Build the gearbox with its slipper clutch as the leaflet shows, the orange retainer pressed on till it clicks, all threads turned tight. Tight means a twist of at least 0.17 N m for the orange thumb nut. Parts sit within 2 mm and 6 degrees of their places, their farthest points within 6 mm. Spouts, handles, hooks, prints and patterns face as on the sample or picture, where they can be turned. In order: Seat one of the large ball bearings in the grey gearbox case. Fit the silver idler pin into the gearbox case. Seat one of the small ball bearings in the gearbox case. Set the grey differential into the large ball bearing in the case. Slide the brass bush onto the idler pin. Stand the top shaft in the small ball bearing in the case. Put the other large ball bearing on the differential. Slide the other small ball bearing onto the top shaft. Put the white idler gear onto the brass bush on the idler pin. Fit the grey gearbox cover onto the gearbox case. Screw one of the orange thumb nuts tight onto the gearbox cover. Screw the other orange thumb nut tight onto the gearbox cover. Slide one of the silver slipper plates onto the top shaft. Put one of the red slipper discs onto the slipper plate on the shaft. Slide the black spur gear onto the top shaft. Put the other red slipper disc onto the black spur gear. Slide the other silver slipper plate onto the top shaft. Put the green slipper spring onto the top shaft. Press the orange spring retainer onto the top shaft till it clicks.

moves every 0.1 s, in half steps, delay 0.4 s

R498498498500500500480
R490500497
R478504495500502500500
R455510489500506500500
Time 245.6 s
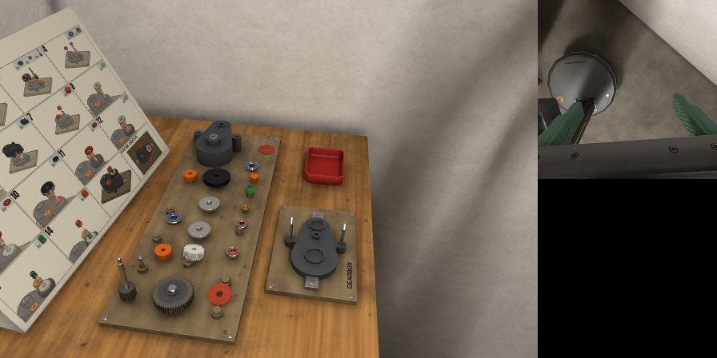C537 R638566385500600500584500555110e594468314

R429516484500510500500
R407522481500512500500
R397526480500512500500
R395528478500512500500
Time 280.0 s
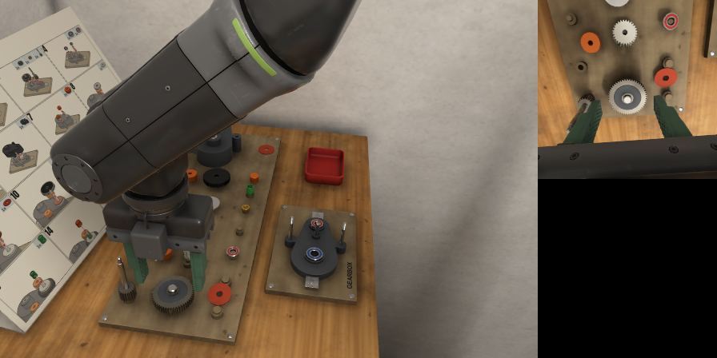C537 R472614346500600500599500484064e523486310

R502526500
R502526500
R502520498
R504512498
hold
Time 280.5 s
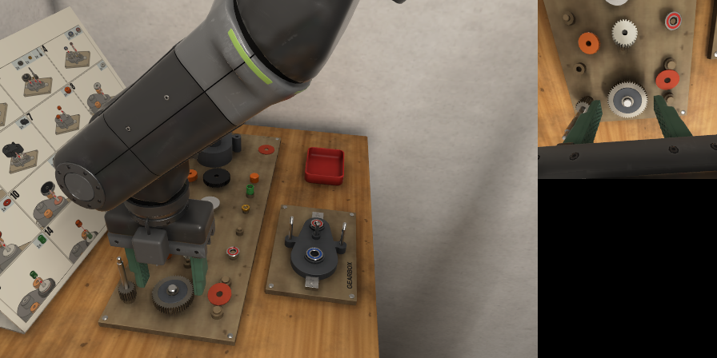C537 R472617346500600500599500484064e522487310

R504500500
R502500500500500500478
hold
hold
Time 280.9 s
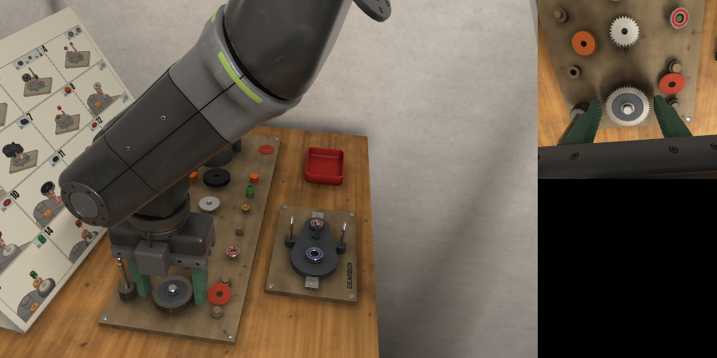C537 R472621346500600500599500484064e519490311

hold
hold
hold
R502494500
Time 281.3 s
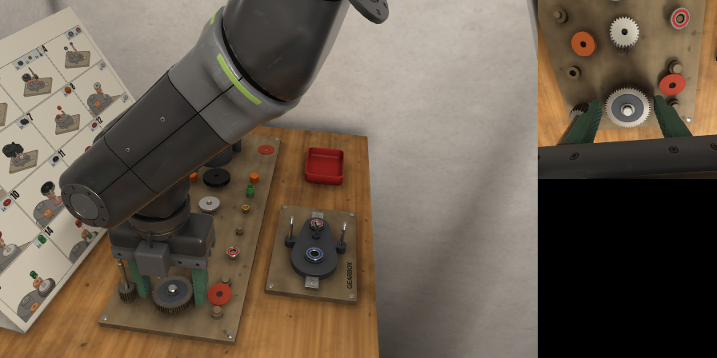C537 R472621346500600500599500484064e519490311

R502484498
R506470500
R522452505
R541438514
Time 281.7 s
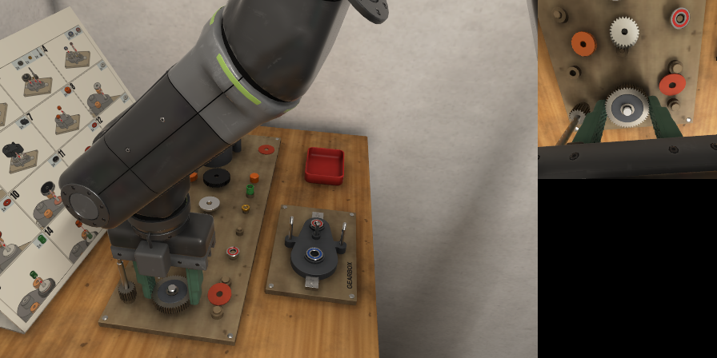C537 R472621346500600500599500484050e519490311

R565442524
R586454531
R598466536
R600476538
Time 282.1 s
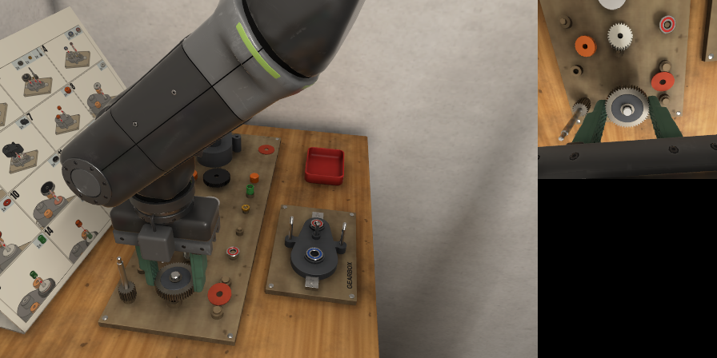C537 R475613347500600500599500484050e523486310

R602484538
R600490538
R592498533
R580506529
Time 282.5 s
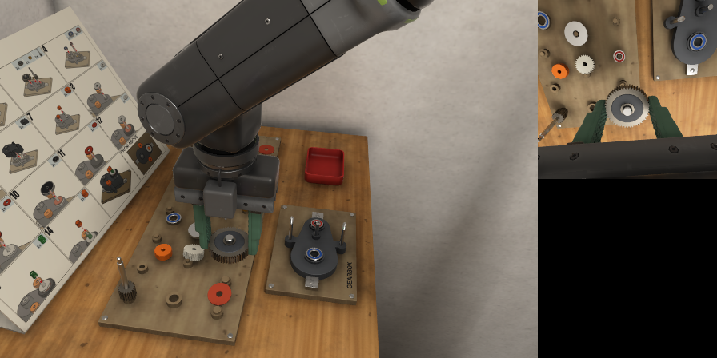C537 R493604354499600500599501484050e537478311

R557518519
R533530512
R514542505
R504548500
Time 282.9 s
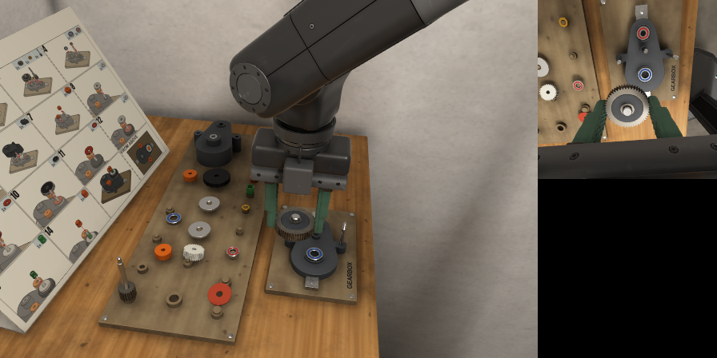C537 R513603362499600500599501484050e548474313

R502540498500498500500
R502524498
R502510498
hold
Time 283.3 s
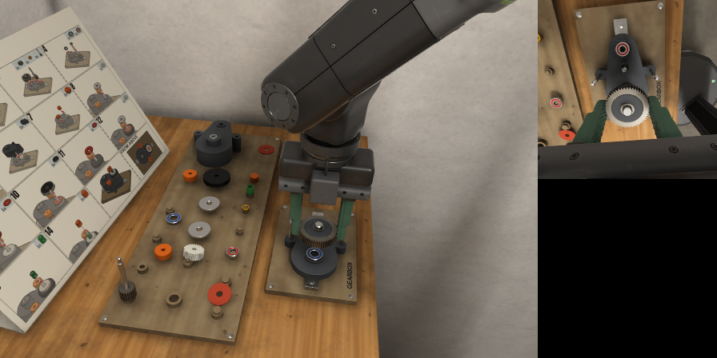C537 R520611364500600500599500484050e548475318

hold
hold
hold
hold
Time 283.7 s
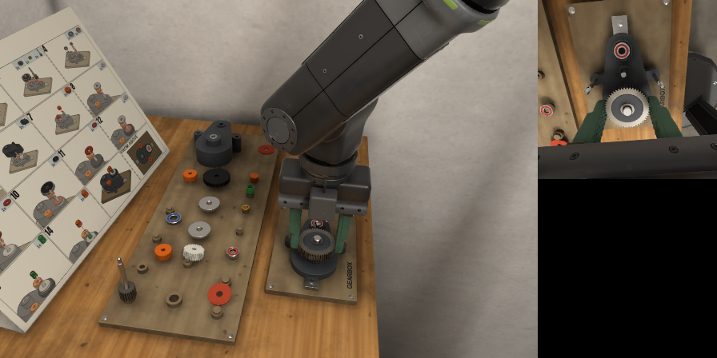C537 R520616364500600500599500485050e544478322

R500498498
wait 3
R500500500
hold
R502502498
R502504498
R502508498
R500508500
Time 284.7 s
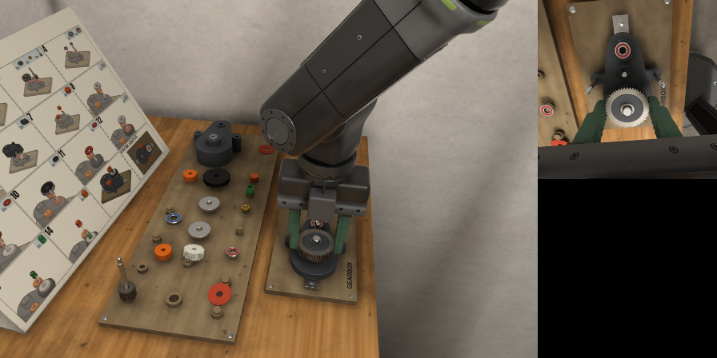C537 R519616364500600500599500485050e544478322

R502506500
R502504498
hold
hold
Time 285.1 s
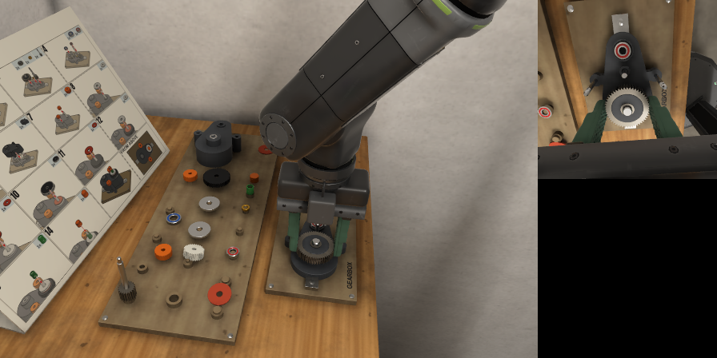C537 R520617364500600500599500485050e543479323

hold
R500500498500500500510
R500500498500500500508
hold
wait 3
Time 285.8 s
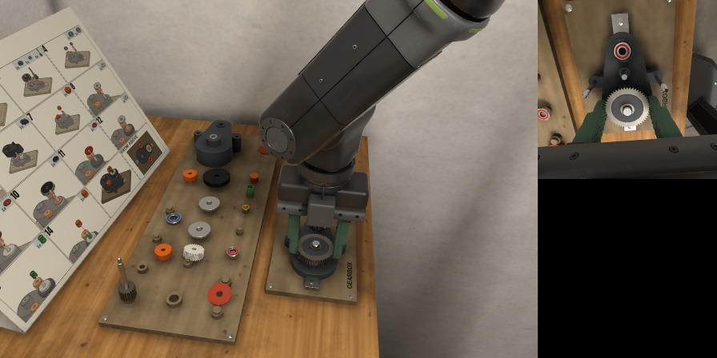C537 R520618364500600500599500485050e542480323

R502492500
R502482500
R502466498
R502450498
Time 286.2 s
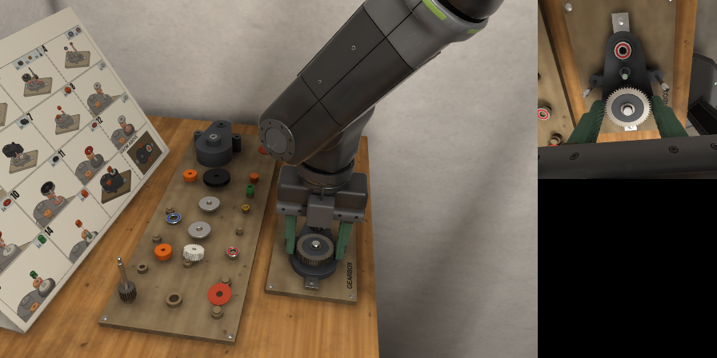C537 R519619364500600500599500485058e542480323

R496446506500500500467
R485458517
R466474536
R447488555
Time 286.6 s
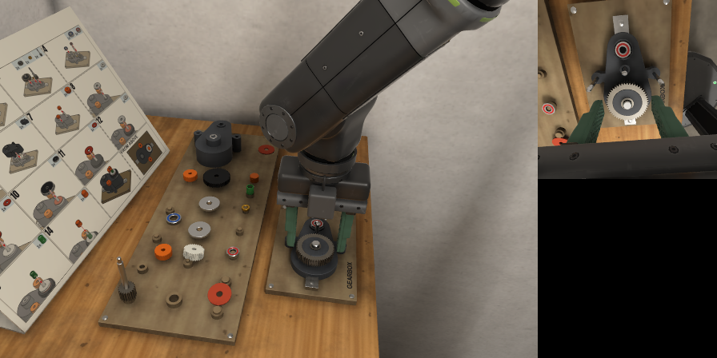C537 R519613364500600500599500485058e544478321

R436502566
R434512570
R436522568
R442530561
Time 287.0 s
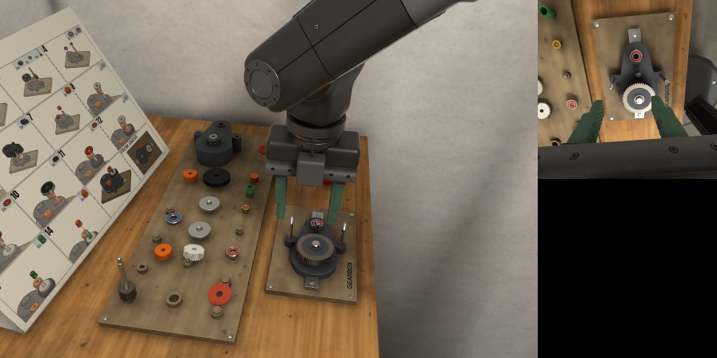C537 R514605370500600500599500485048e548476319

R455536547
R472538530
R487534515
R496524506
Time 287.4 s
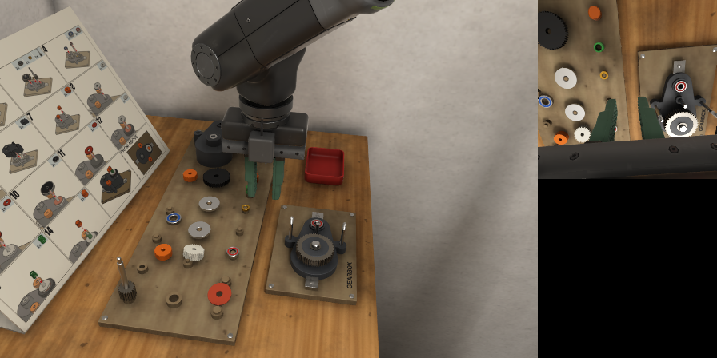C537 R498610386501600499599499485025e535487331

R500514500
hold
hold
R502500498
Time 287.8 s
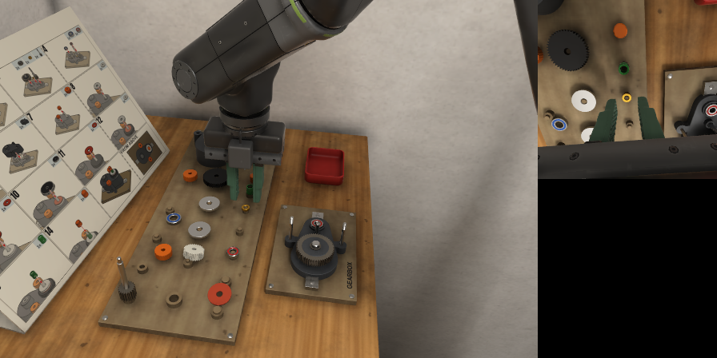C537 R494617391500600500599500485025e530492336

hold
R502504498
R500512498
R500518498
R502516498
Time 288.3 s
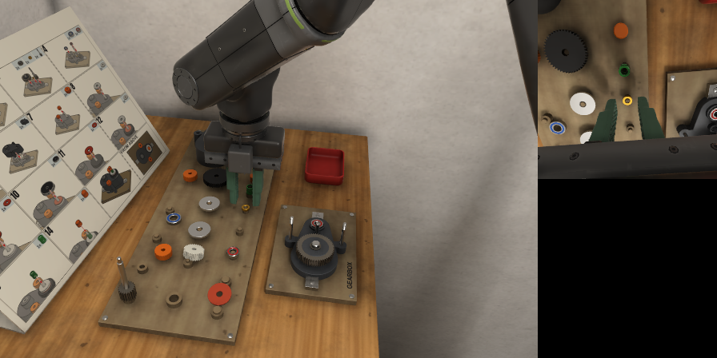C537 R494618391500600500599500485025e529493337

R502508498
R502502500
hold
R502498500500500500481
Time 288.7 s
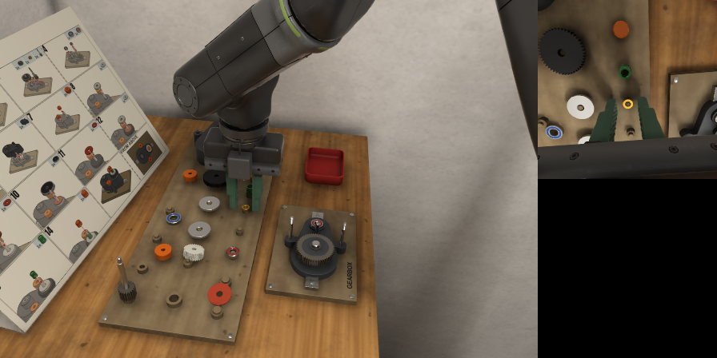C537 R494622391500600500599500485025e528495338

hold
hold
hold
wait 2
R502496498
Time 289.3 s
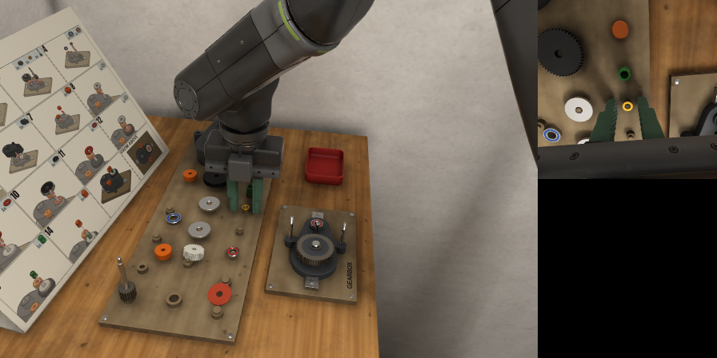C537 R494622391500600500599500485025e528495338

R502486498
R504472496
R519454489
R537442476
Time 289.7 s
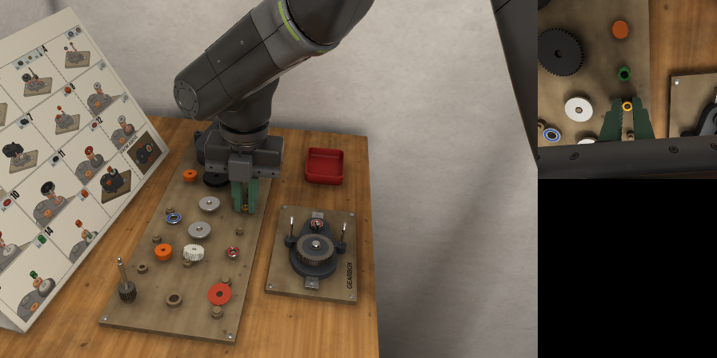C537 R494622391500600500599500485012e528495338

R560446461
R579460451
R585478449
R581492453500502500500
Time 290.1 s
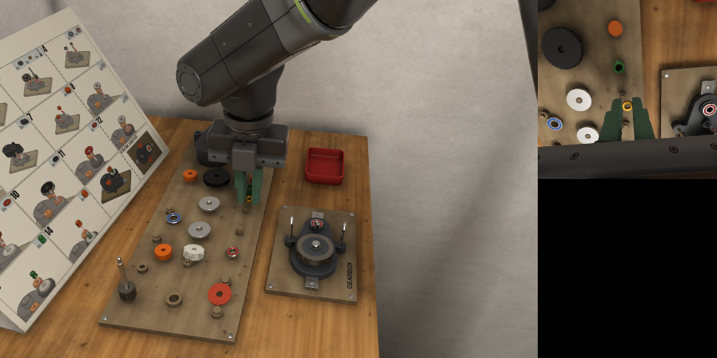C537 R497615389500600500599500485012e531492336

R564510462
R546520471
R525524483
R510520495
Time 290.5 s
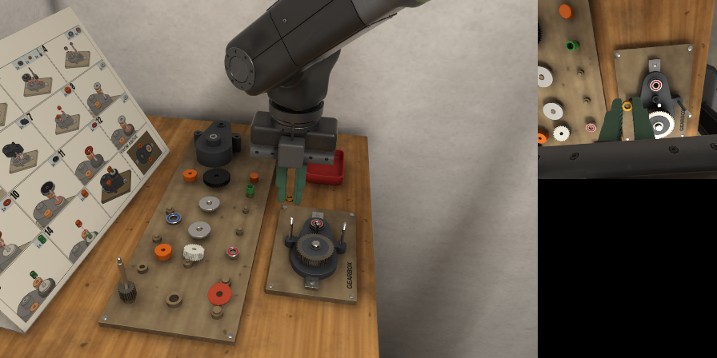C537 R513608379500600500599500485012e543481327

R502512498
hold
hold
hold
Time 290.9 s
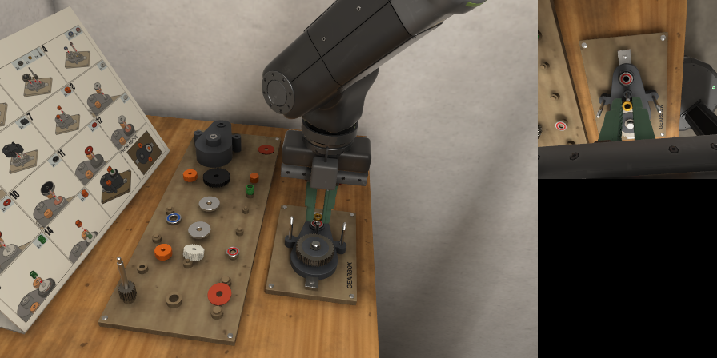C537 R521612374500600500599500485012e547478325

hold
R502502500
R502506500
R502510498
R500514498
R500516498
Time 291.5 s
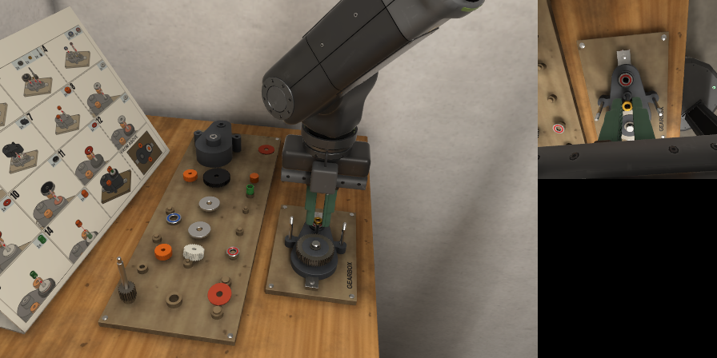C537 R521613374500600500599500485012e546479326

R502518498
R502516498
R502512500
R500506500
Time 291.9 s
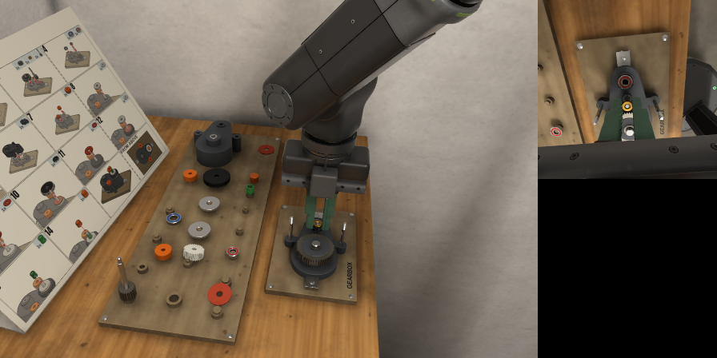C537 R521616374500600500599500484012e544480327

R500502498
hold
R502500498
hold
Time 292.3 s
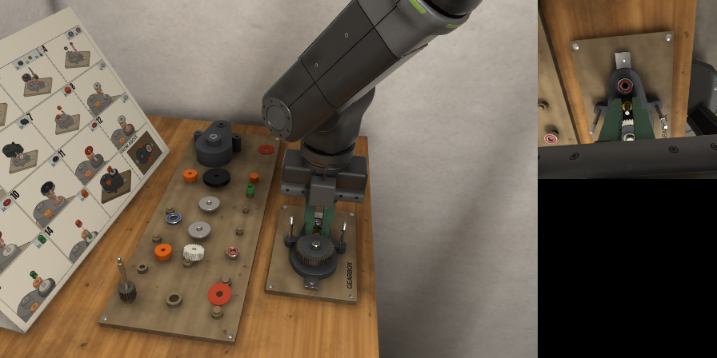C537 R521619374500600500599500485012e542482330

R502500500500500500510
R502500500500500500508
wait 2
R500498498
R500486498
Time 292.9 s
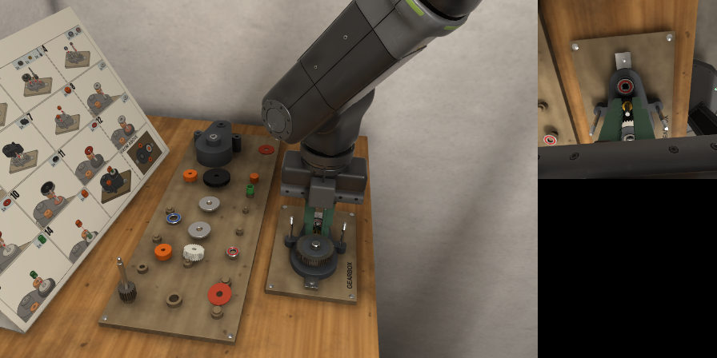C537 R521620374500600500599500485012e542482330

R500472498
R498454496
R492440494
R467436484
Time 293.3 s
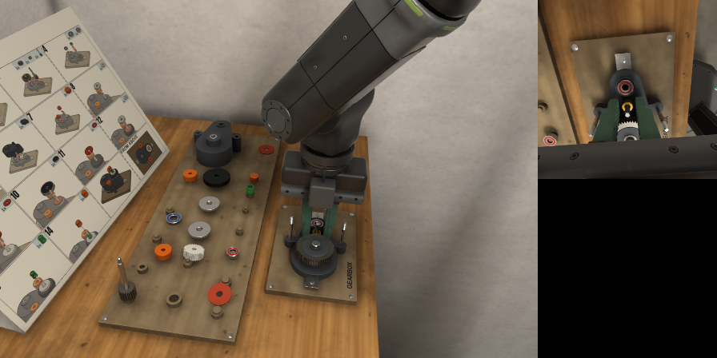C537 R521619374500600500599500485020e543482329

R440442472
R420456465
R412468461
R408476459
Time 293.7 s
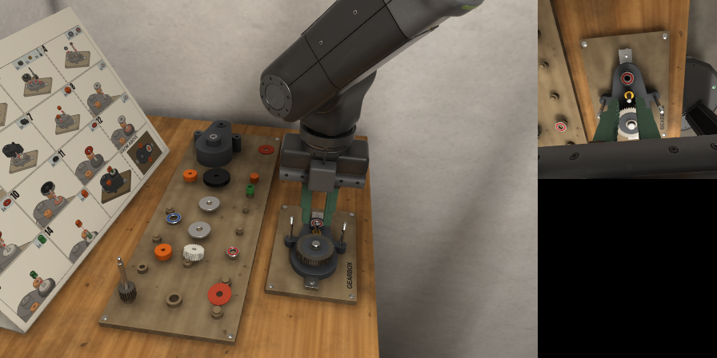C537 R520611374500600500599500484020e547478324

R408480459
R408486461
R408490459
R408492459
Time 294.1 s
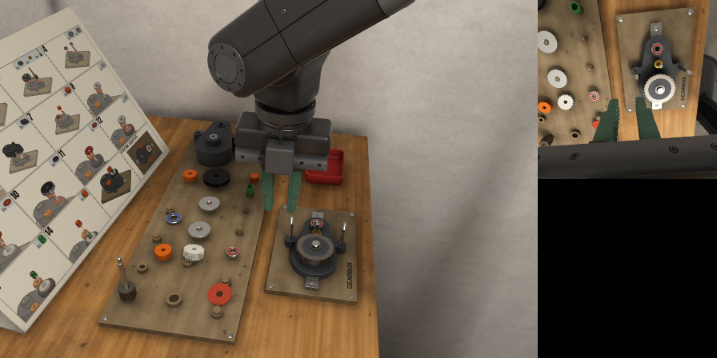C537 R504601367500600500599500484020e545476316

R408496459
R412500461
R420504465
R438508472
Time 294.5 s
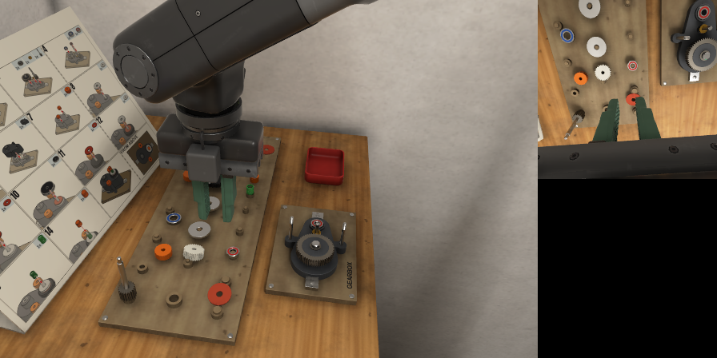C537 R484597358501600500599499484020e537479312

R455512479
R475514488
R492514494
R500508498
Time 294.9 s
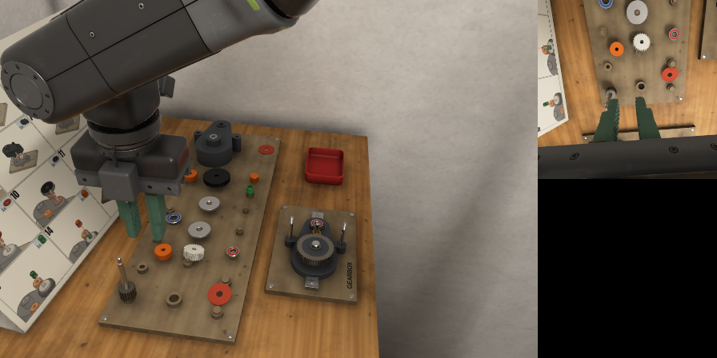C537 R462598349501600500599500485020e524485309

hold
hold
hold
hold
